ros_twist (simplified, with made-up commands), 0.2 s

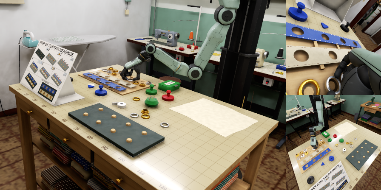R 581 -270 11, 0 0 -100, 89 -45 0, 22, tips 22 27 128, 23 84 130, 8 52 85, -13 49 76. Base. Camera 1356 1239 595, -47 -80 -37, -87 48 7

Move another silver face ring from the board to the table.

twist: {linear: {x: 0.006, y: 0.037, z: 0.181}, angular: {x: 0.00, y: 0.00, z: 0.11}}
gripper: {position: 0.018}
thumb: {thumb_x: 0.000, thumb_y: 0.000, thumb_z: 0.000}
index: {index_x: -0.004, index_y: 0.001, index_z: 0.005}
middle: {middle_x: 0.000, middle_y: 0.000, middle_z: -0.014}
ring: {ring_x: 0.000, ring_y: 0.000, ring_z: -0.006}
cmd_vel: {linear: {x: 0.000, y: 0.000}, angular: {z: 0.00}}
